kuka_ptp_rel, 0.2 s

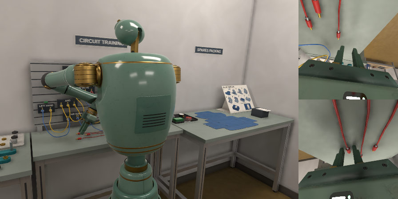R joints 89 25 -130 109 -145 101 -30, 361 -237 15, 2 -52 -86, 100 4 1, 26. L joints 88 28 -120 121 -150 118 -30, 318 212 67, 0 50 -86, -100 0 0, 26. Torso joints 353. Base. Camera -888 473 523, 84 -51 -20, -51 -86 5

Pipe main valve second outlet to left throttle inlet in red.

R: PTP_REL {A1 0.02, A2 -0.01, A3 -0.12, A4 0.42, A5 -0.46, A6 0.21, A7 0.66}
R: GRIP(0.0)
L: PTP_REL {A1 0.01, A2 0.03, A3 -0.01, A4 0.08, A5 -0.03, A6 0.02, A7 0.04}
